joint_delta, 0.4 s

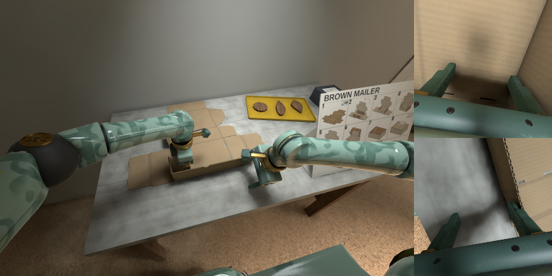R joints 52 67 -73 129 71 -72 -2, 395 -230 45, 28 24 -93, 96 -10 26, 79. L joints 85 -1 -105 62 109 -85 -1, 509 -26 15, 0 0 -100, -100 3 0, 89. Torso joints 300. Base. Head -14 49. Camera 152 -18 554, 64 -16 -75, -24 -97 0

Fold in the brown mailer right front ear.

R603364486376721362499518 L495499496499491506498501 T499 B500500500
